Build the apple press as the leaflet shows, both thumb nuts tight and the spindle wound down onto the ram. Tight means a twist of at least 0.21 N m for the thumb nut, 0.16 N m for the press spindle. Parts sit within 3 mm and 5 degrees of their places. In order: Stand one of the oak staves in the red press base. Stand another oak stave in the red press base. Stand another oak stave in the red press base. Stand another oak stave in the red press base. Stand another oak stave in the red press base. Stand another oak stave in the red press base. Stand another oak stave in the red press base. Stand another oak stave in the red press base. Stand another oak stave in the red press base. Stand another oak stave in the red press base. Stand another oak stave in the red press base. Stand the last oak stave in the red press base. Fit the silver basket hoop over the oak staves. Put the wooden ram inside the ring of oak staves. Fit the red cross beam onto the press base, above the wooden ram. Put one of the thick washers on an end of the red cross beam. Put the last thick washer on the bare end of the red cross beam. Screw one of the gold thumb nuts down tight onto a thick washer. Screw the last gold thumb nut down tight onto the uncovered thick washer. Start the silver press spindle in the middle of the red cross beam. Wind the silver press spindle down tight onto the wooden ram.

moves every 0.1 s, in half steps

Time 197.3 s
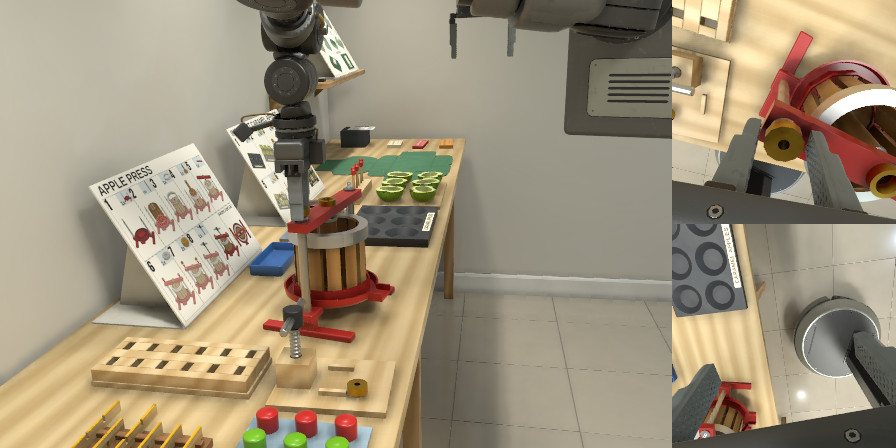C517 R579519617500600500599500488110e639440632 L482572506500600500516500599038e484479450

L500498500500386500500e500500500
L502500501500386500500e500496500
L500500500500384500500
L500500500500386500500e499504497
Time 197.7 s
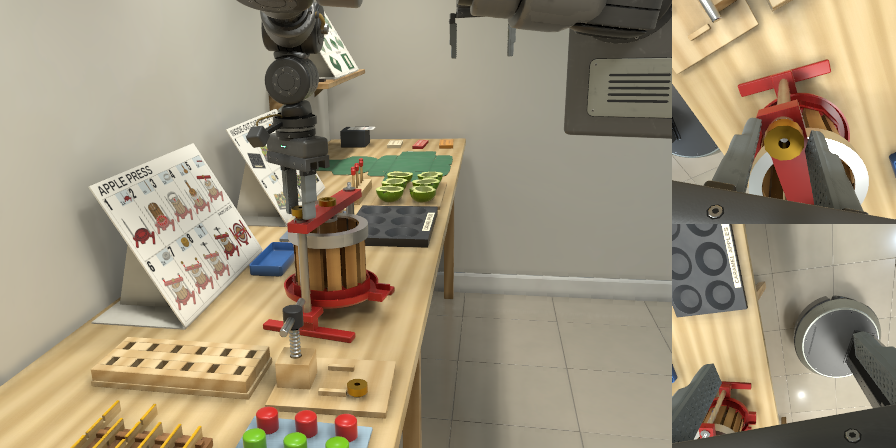C517 R579519617500600500599500488110e639440632 L482572506500600500430500572038e484479450

L500500500500384500500e501494503
L501500498500386500500
L503500499500386500500e499504497
L500500500501386498500e501496503
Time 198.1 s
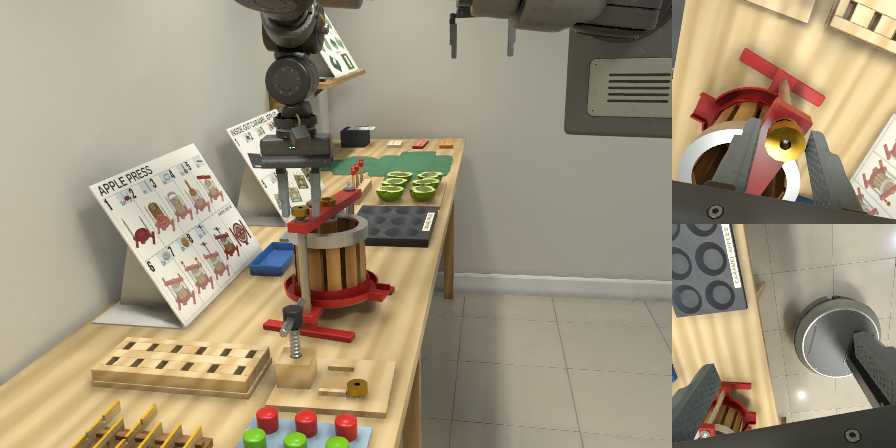C517 R579519617500600500599500488110e639440632 L482572506500600500400500499038e484480450

L500500500500384500500
L500500500500386500500e499508497
L500500500500386500500e500498500
L500500500500392500500e501492503
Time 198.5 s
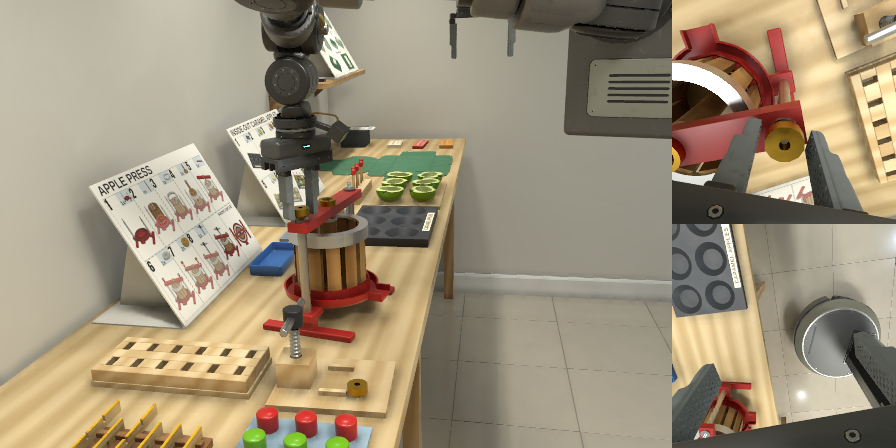C517 R579518617500600500599500488110e639440632 L482572506500600500433500426038e484480450

L500498500500430500500
hold
L500500500500496500500
L500500500500500500462
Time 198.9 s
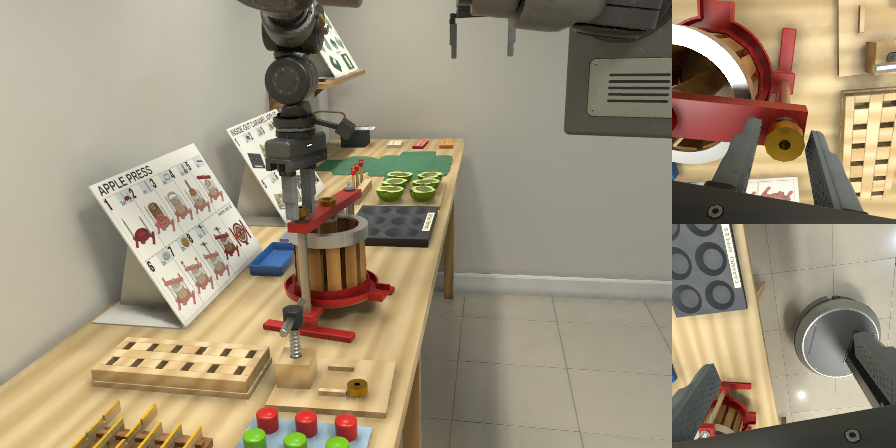C517 R579519617500600500599500488110e639440632 L482572506500600500450500413038e484479450

L500500500
hold
hold
L502500501500508500500
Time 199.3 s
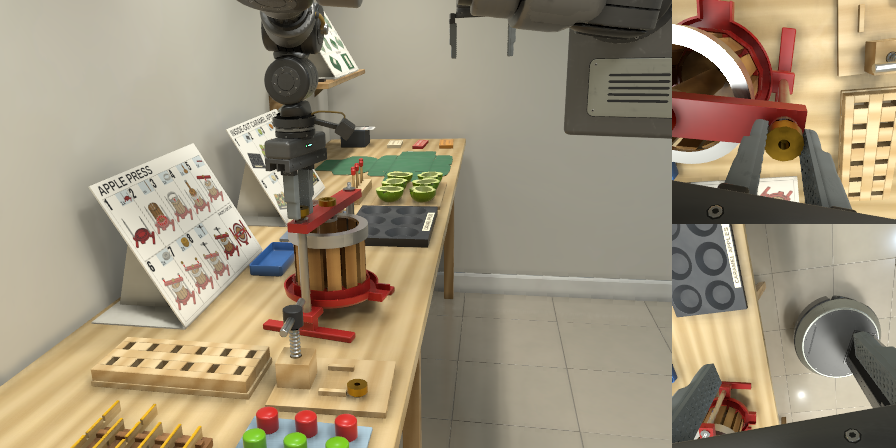C517 R579519617500600500599500488110e639440632 L482572506500600500449500414027e484479450

L502500501500546500500
L502500501500588500500
L502500501500610500500e503482503
L502500501500614500500
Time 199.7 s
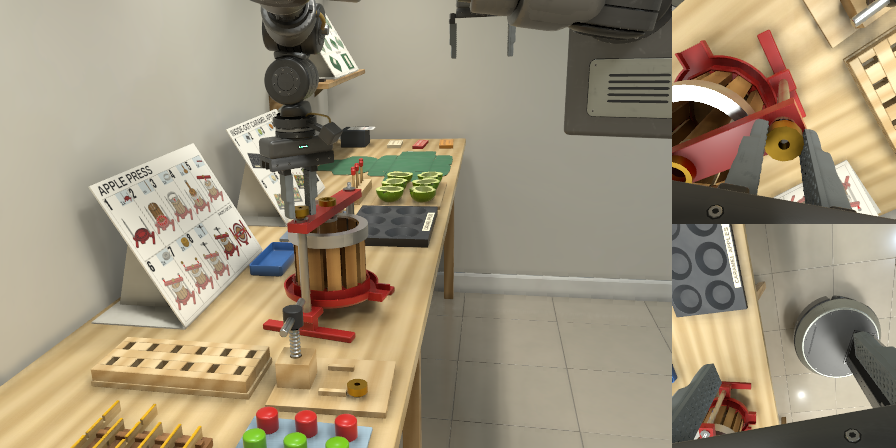C517 R579519617500600500599500488110e639440632 L482572506500600500414500450027e484477451

L502500501500614500500e505476509
L502500501500614500500
L502500501500614500500
L502500501500616500500
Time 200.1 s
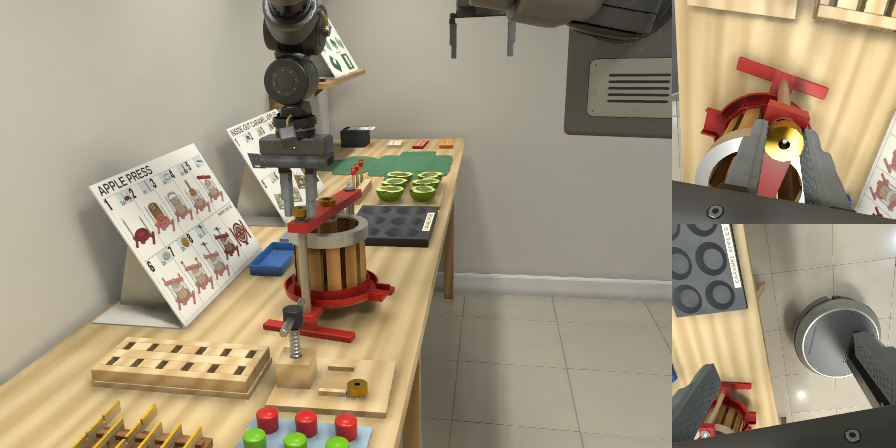C517 R579519617500600500599500488110e639440632 L482572506500600500408500538027e485473452

L502500501500616500500e506478511
L502500501500616500500
L502500501500614500500e502496505
L502500501500616500500
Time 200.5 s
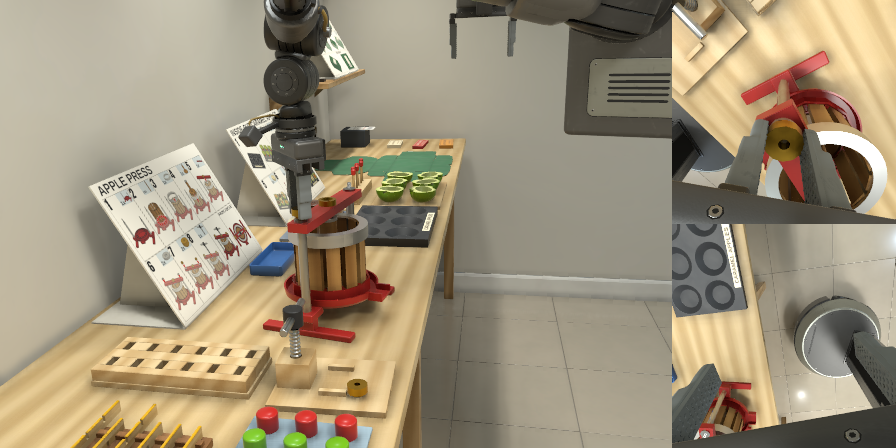C517 R579519617500600500599500488110e639440632 L482572506500600500466500594027e486470453

L502500501500616500500
L502500501500616500500e499504502
L502500501500614500500
L502500501500614500500e500502500
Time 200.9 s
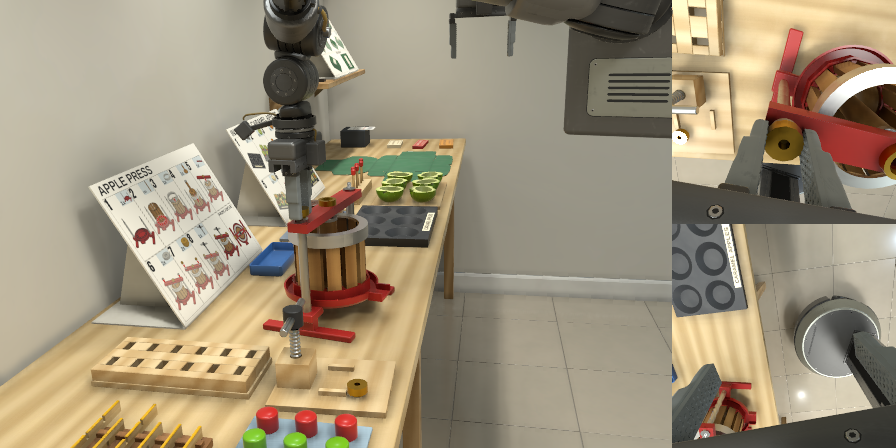C517 R579518617500600500599500488110e639440632 L482572506500600500536500593027e486470453

L502500501500616500500
L502500501500614500500e500500500
L502500501500616500500e497508497
L502500501500614500500
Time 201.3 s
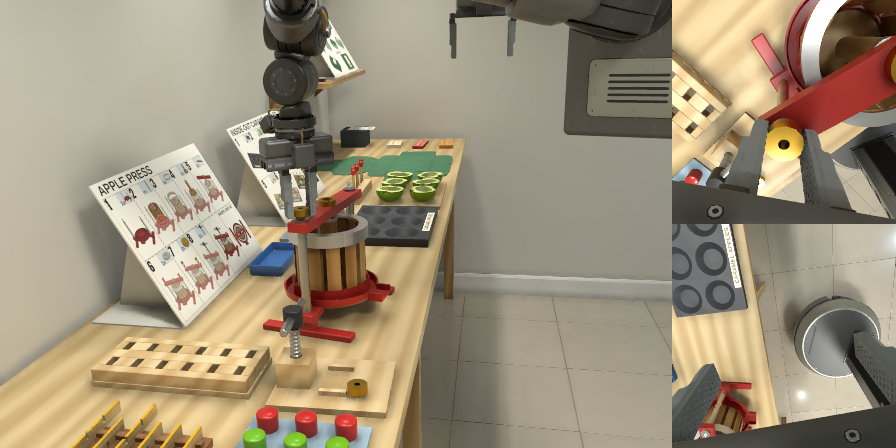C517 R579519617500600500599500488110e639440632 L482572506500600500596500527027e486470454

L502500501500616500500e499504502
L502500501500616500500
L502500501500616500500
L502500501500614500500e500502500
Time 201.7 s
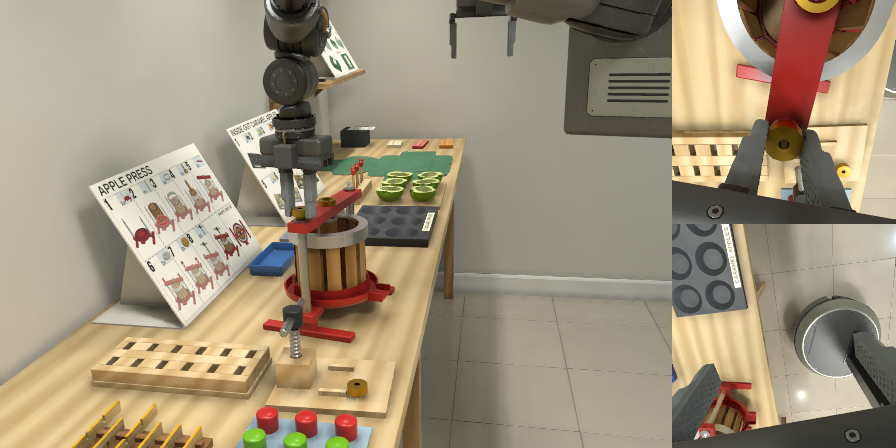C517 R579519617500600500599500488110e639440632 L482573506500600500590500456027e486469454

L502500501500616500500
L502500501500616500500
L502500501500616500500
L502500501500606500500
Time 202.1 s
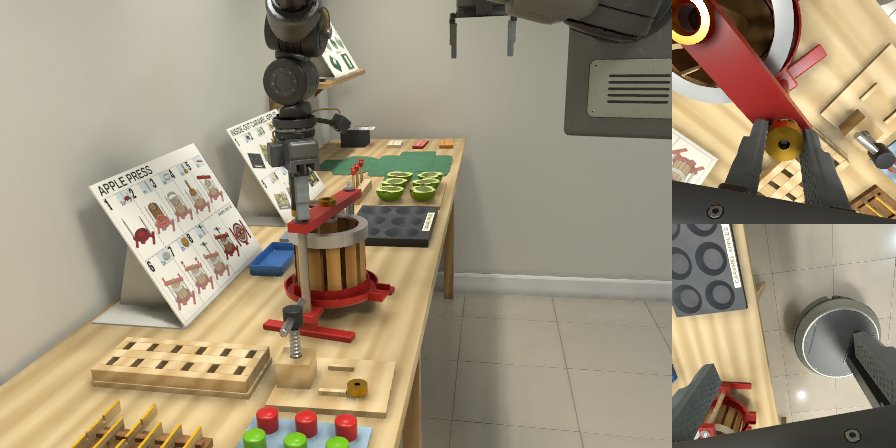C517 R579518617500600500599500488110e639440632 L482573506500600500529500404027e487468455

L502500501500568500500
L502500501500528500500
hold
hold
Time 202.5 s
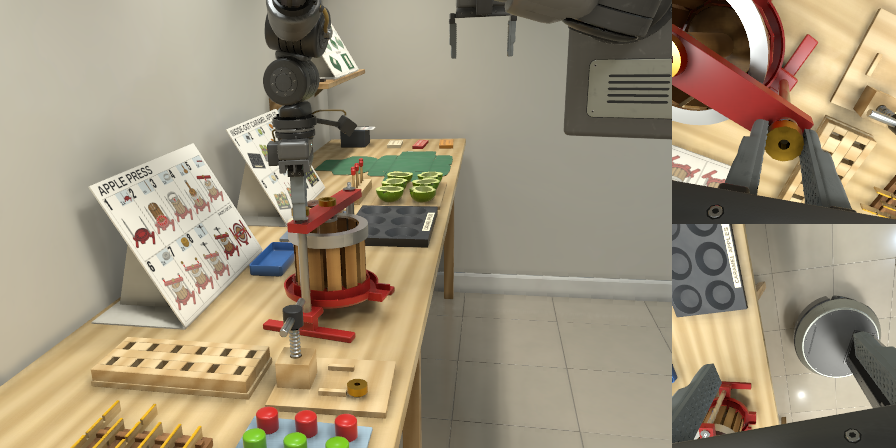C517 R579519617500600500599500488110e639440632 L482573506500600500498500400027e487466456

L502500501500498500511
hold
hold
L498500499500500500500
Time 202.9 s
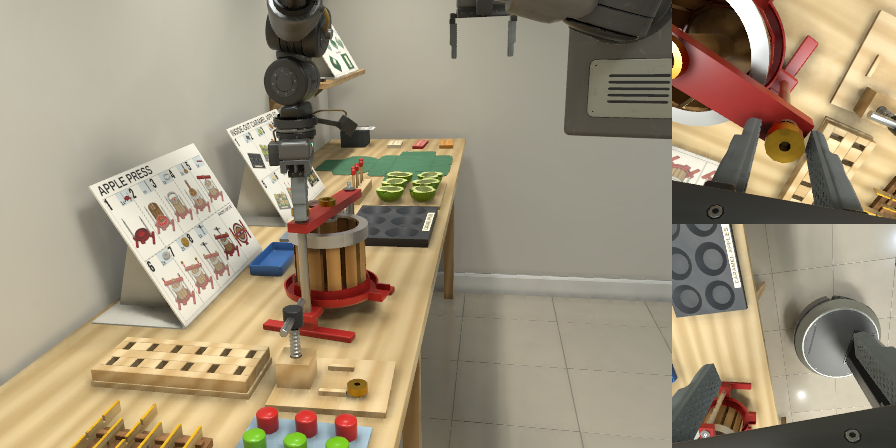C517 R579519617500600500599500488110e639440632 L482573506500600500499500400038e487466456

L498500499500492500500
L499500497500454500500
L500500500500412500500
L500500500500390500500
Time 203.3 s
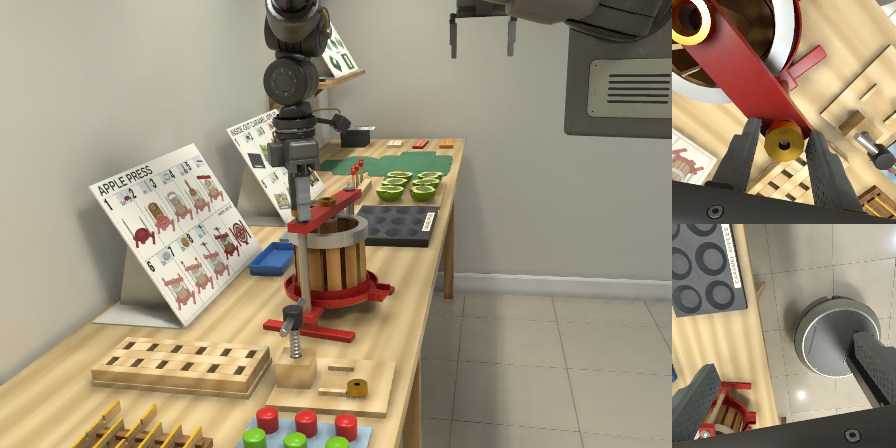C517 R579519617500600500599500488110e639440632 L482573506500600500529500404038e487468455

L500500500500386500500
L500500500500386500500
L501500498500384500500e495516491
L501500498500386500500
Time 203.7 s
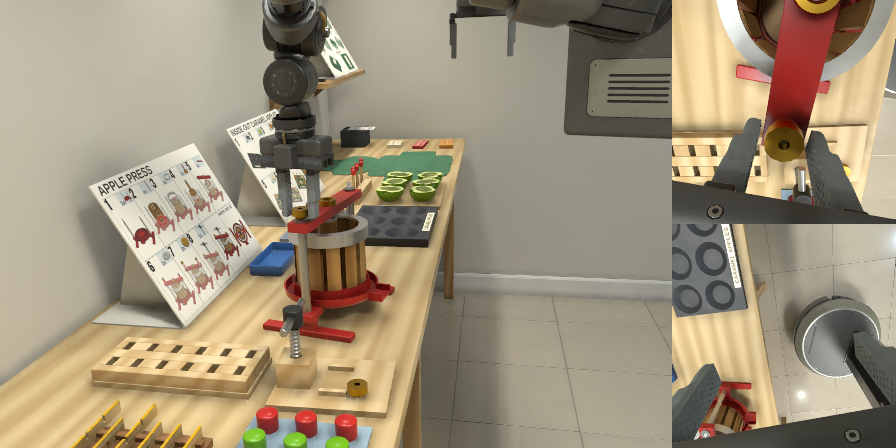C517 R579519617500600500599500488110e639440632 L482573506500600500590500456038e485473452

L502500501500386500500
L500500500500384500500
L500500500499384502500
L501500498499386502500
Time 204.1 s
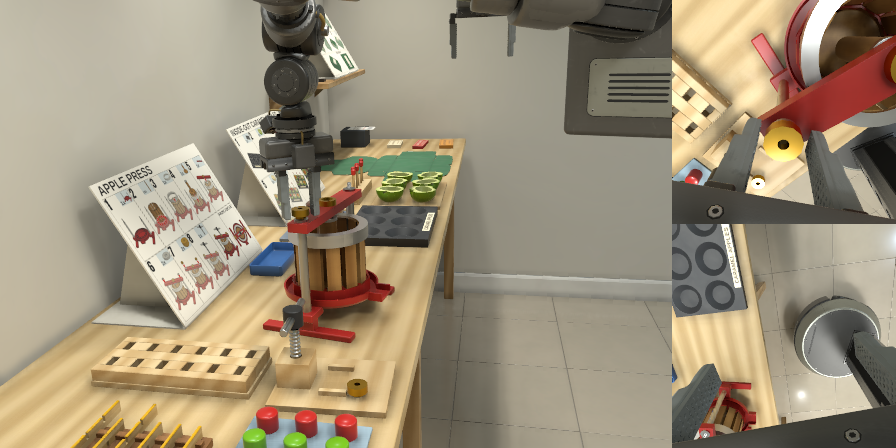C517 R579519617500600500599500488110e639440632 L482573506500600500589500546038e484477451

L500500500500386500500e498512495
L500500500500386500500
L500498500500386500500e500502500
L500500500500386500500e500496500
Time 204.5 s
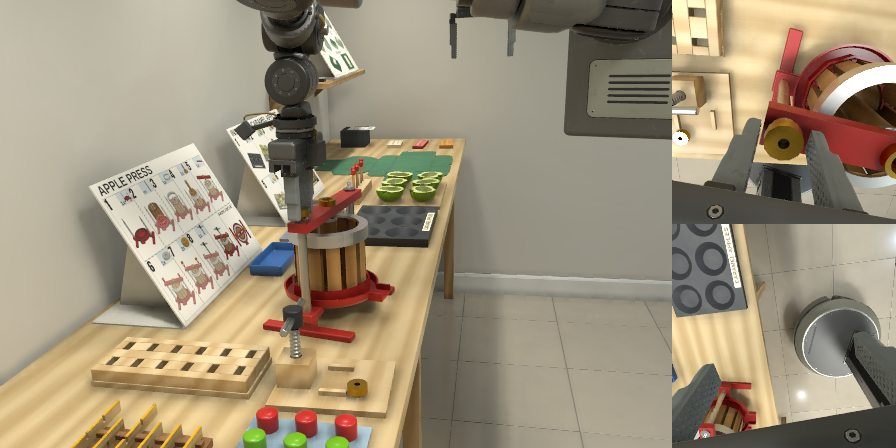C517 R579518617500600500599500488110e639440632 L482573506500600500528500596038e484479450

L500500500500384500500
L500500500500384500500e499502497
L500500500500384500500e501496503
L500500500500386500500
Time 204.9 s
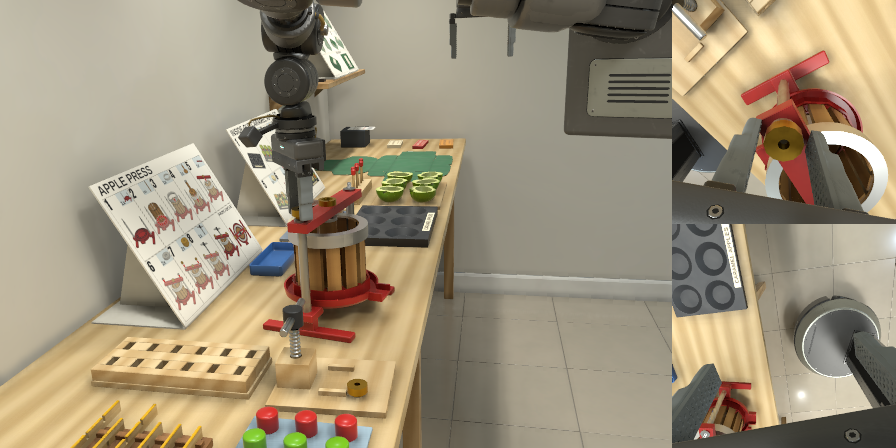C517 R579519617500600500599500488110e639440632 L482573506500600500457500590038e484479450

L502500501500386500500e500500500
L501500498500386500500e500496500
L500500500500386500500
L500500500500384500500e500500500
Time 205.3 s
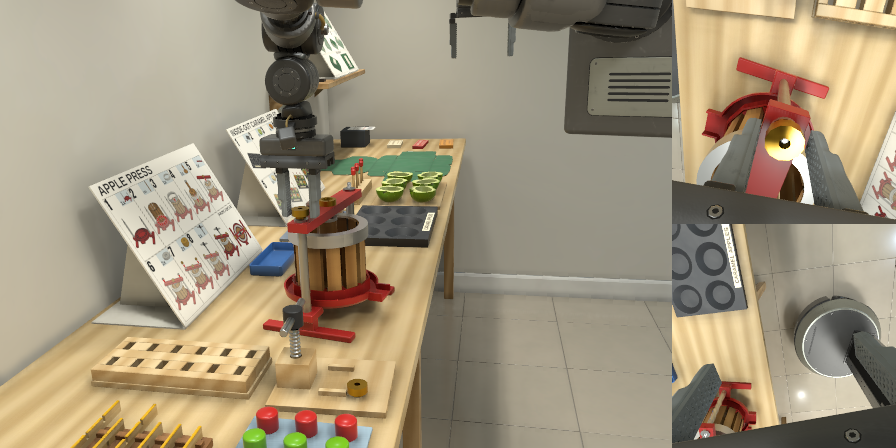C517 R579518617500600500599500488110e639440632 L482573506500600500405500531038e484480450

L500500500500384500500e501496503
L500498500500386500500
L502500501501386498500e500500500
L501502498501384498500e501492498
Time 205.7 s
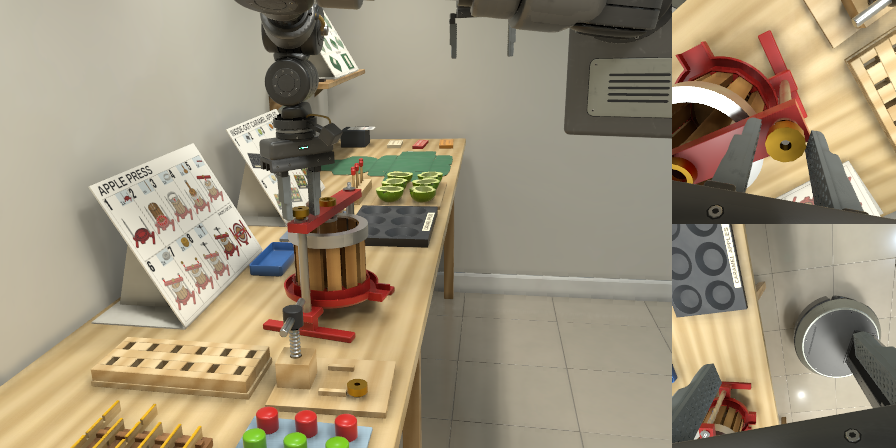C517 R579519617500600500599500488110e639440632 L482573506500600500419500442038e484480450

L498498499500394500500
L500498500500432500500
L500500500500472500500
hold
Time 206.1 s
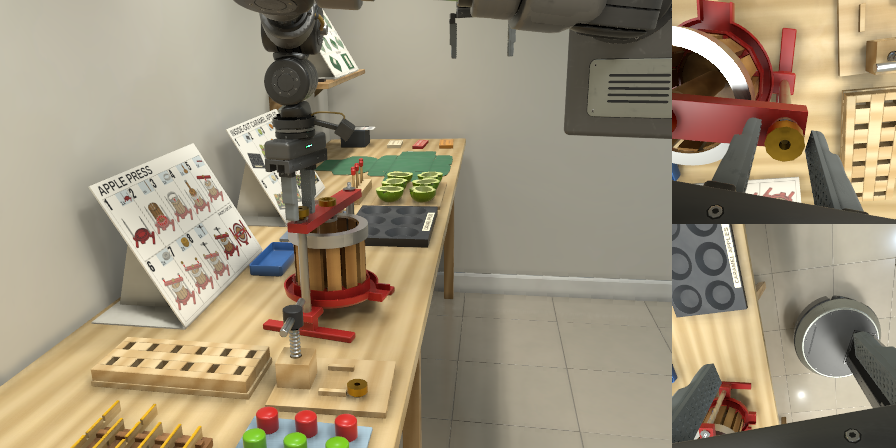C517 R579519617500600500599500488110e639440632 L482573506500600500449500414038e484480450

L501500498500500500462
hold
hold
hold
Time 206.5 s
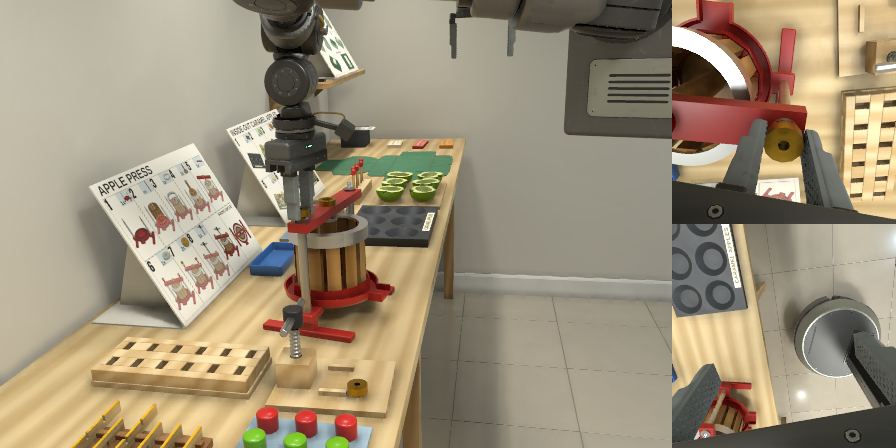C517 R579519617500600500599500488110e639440632 L482573506500600500449500414029e484480450

L500500500500508500500
L500500500500546500500
L500500500500588500500
L500500500500612500500e504480510
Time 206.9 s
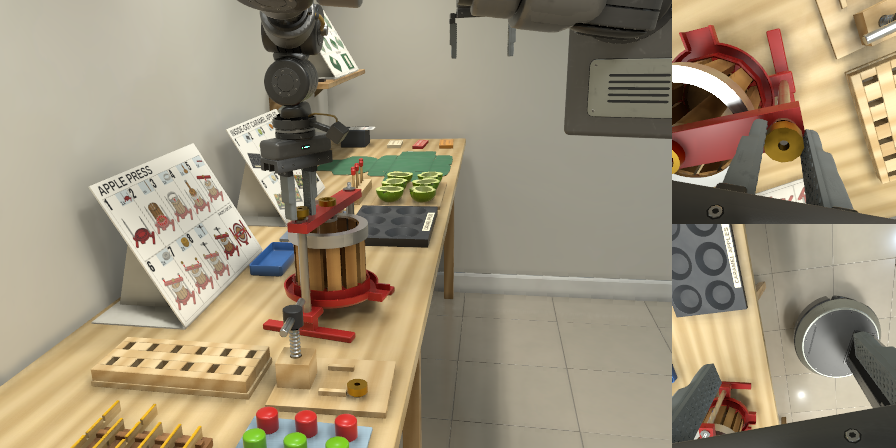C517 R579519617500600500599500488110e639440632 L482573506500600500419500442029e484479450

L500500500500614500500
L502500501500614500500
L502500501500614500500e504480506
L502500501500614500500
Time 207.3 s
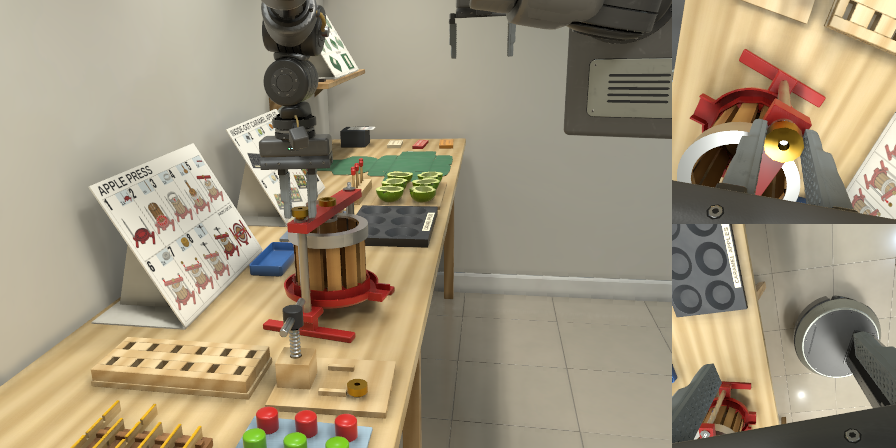C517 R579519617500600500599500488110e639440632 L482573505500600500402500520029e485475451

L502500501500616500500
L502500501500614500500e506478511
L502500501500616500500
L502500501500616500500
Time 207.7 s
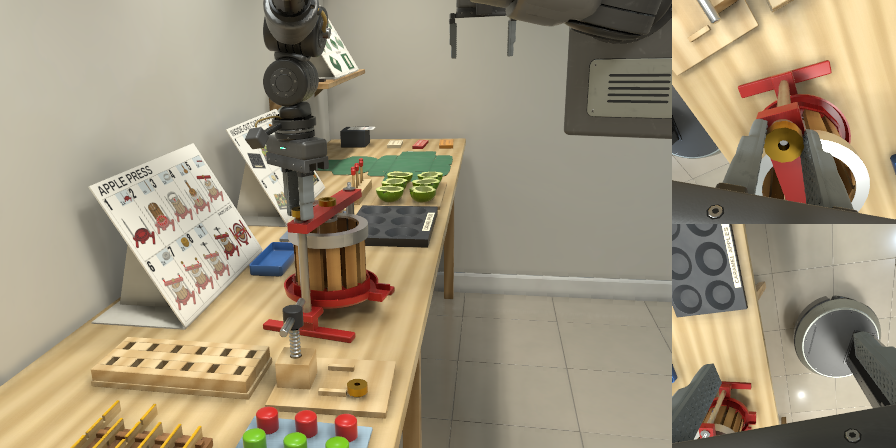C517 R579519617500600500599500488110e639440632 L482573506500600500448500585029e486471453

L502500501500616500500e501496503
L502500501500614500500
L502500501500616500500e498508499
L502500501500614500500
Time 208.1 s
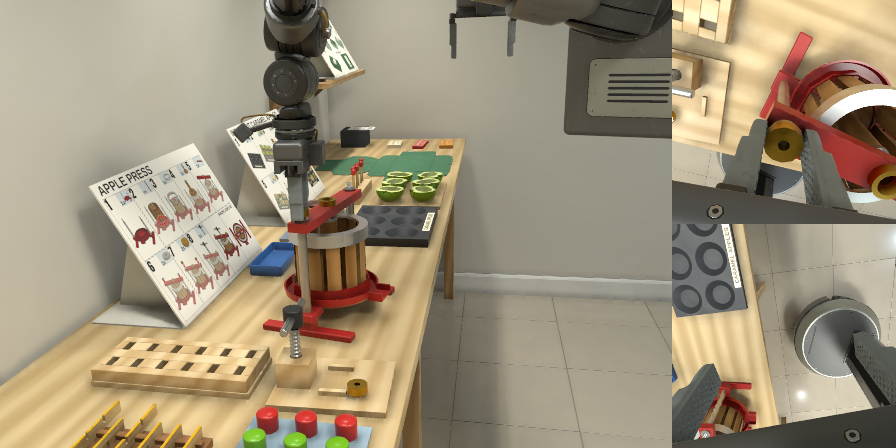C517 R579519617500600500599500488110e639440632 L482573506500600500527500596029e486470454

L503500499500614500500
L503500499500614500500e499502497
L503500499500616500500
L503500499500616500500e500502500
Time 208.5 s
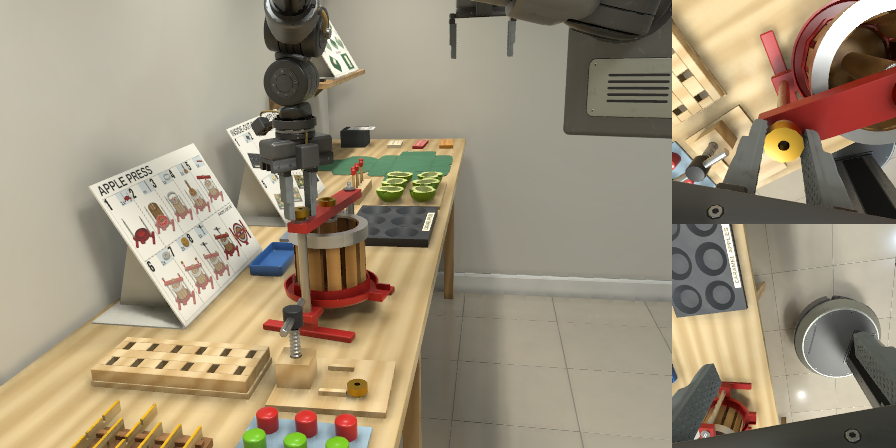C517 R579519617500600500599500488110e639440632 L482573506500600500589500545029e486470454

L503500499500616500500e500502500
L503500499500614500500
L503500499500614500500e498506499
L501500498500614500500
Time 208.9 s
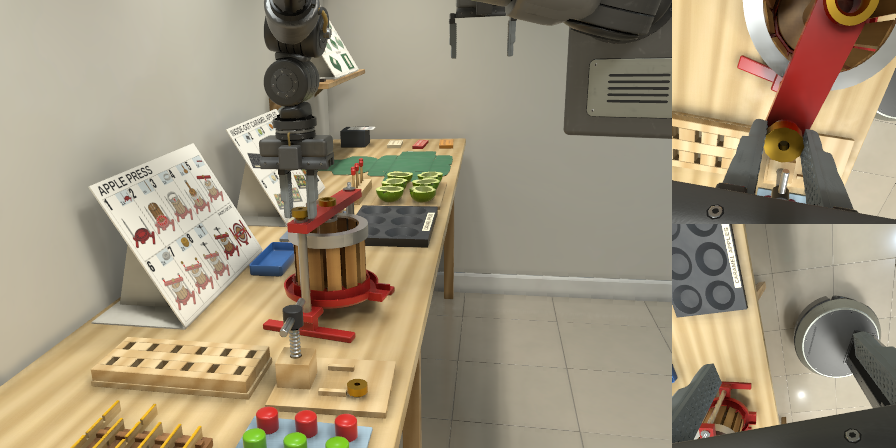C517 R579519617500600500599500488110e639440632 L482573506500600500594500466029e486470454

L501500498500616500500e500502500
L501500498500616500500e500502500
L500500500500614500500
L500500500500614500500
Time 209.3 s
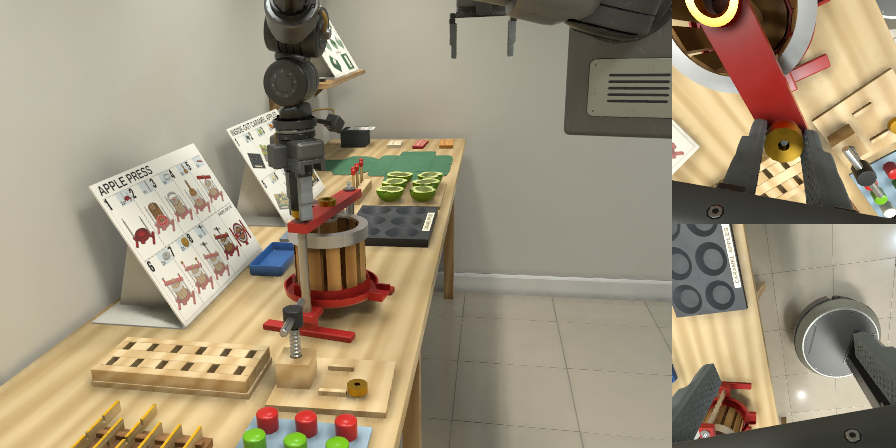C517 R579518617500600500599500488110e639440632 L482573506500600500539500408029e486470454

L500500500500606500500
L500500500499570502500
hold
hold
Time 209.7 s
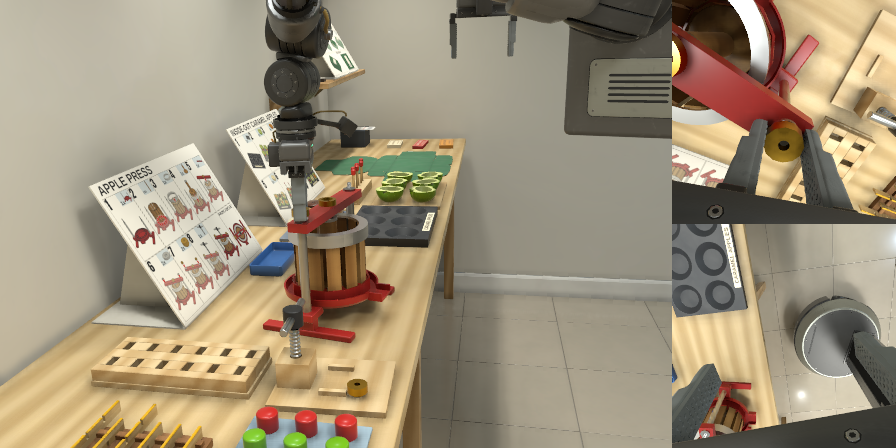C517 R579519617500600500599500488110e639440632 L482573506500600500499500400029e487467455

L500500500500500500500
hold
L500500500500500500510
L500500500500500500509
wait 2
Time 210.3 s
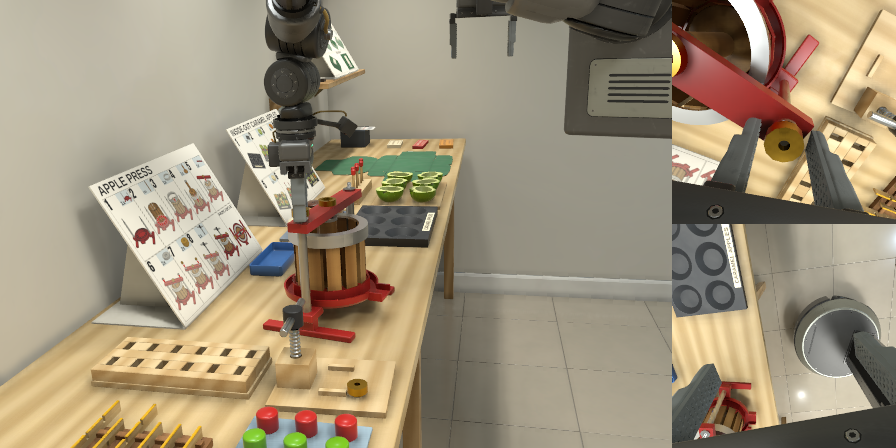C517 R579519617500600500599500488110e639440632 L482573506500600500499500400038e487467455

hold
hold
L500498500500478500500
L500498500500438500500
L500500500500406500500
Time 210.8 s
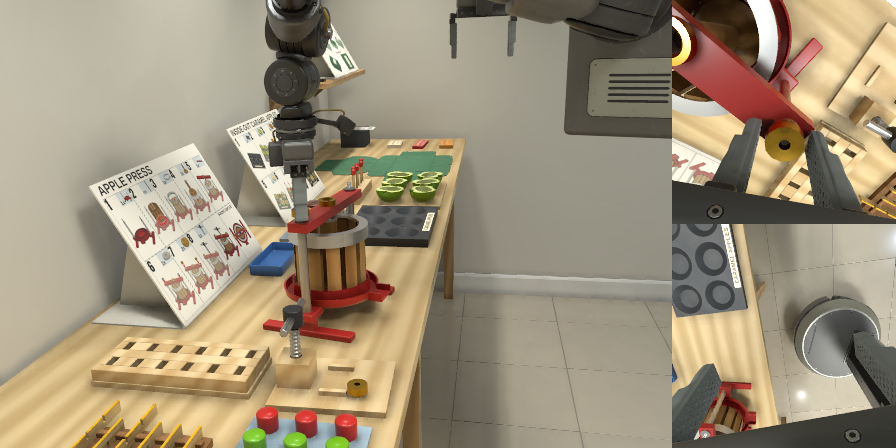C517 R579519617500600500599500488110e639440632 L482573506500600500510500401038e486468455

L500502500500396500500
L500500500500394500500
L501500498500394500500e496514494
L501500498500394500500
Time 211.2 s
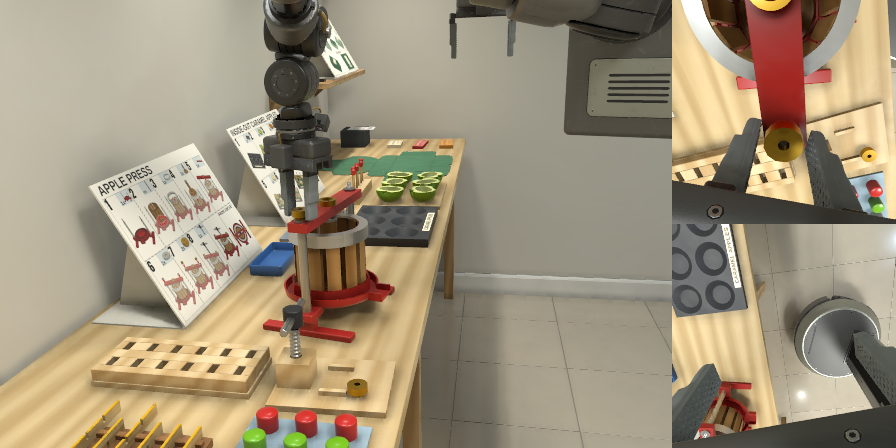C517 R579519617500600500599500488110e639440632 L482573506500600500581500442038e485472453

L500500500500394500500
L500500500500394500500
L500500500500394500500
L500500500500394500500
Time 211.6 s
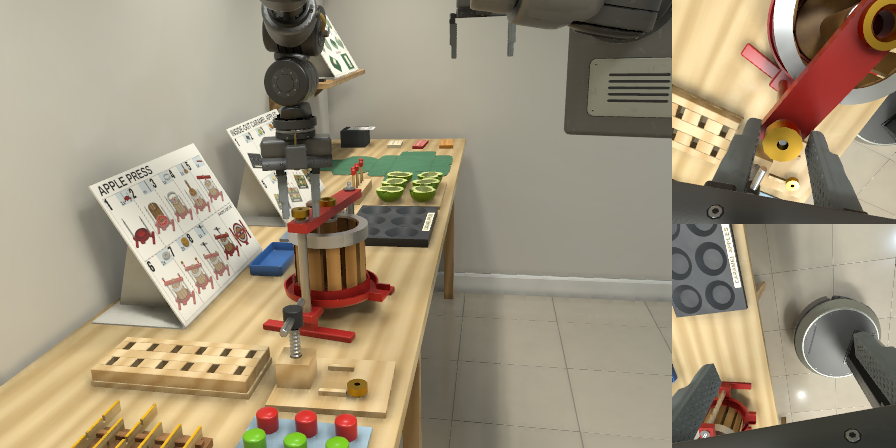C517 R579519617500600500599500488110e639440632 L482573506500600500600500504038e484476451

L500500500500394500500e498512495
L500500500500394500500
L500500500499394502500
L500500500499394502500e498508499
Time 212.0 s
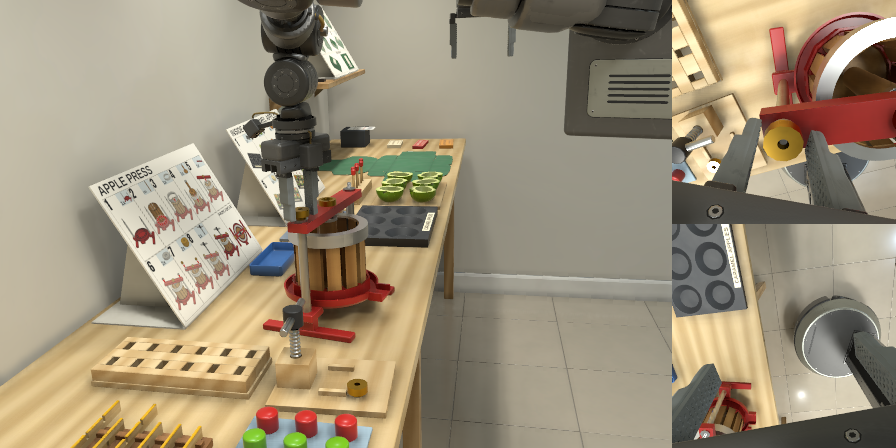C517 R579519617500600500599500488110e639440632 L482573506500600500562500578038e484480450

L500500500500394500500e500494500
L500500500500394500500
L502500501500394500500
L500500500500394500500e501496503
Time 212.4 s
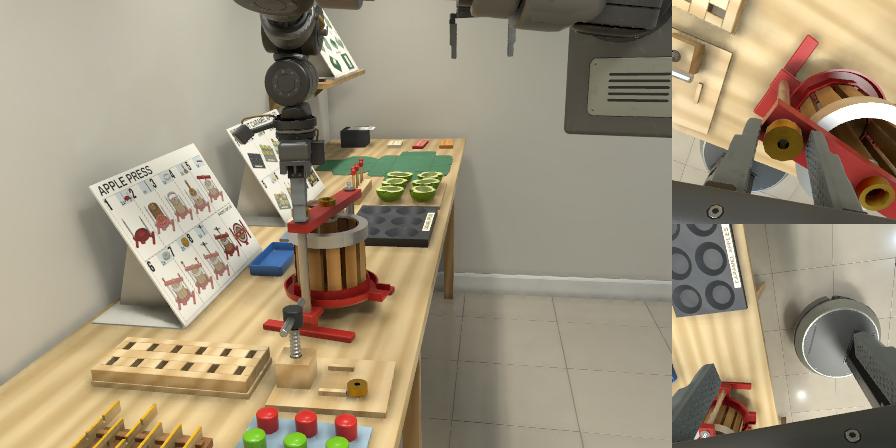C517 R579519617500600500599500488110e639440632 L482573506500600500501500600038e484481450

L501500498500394500500
L501498498500394500500e500498496
L503500499500392500500e501496503
L500498500500416500500
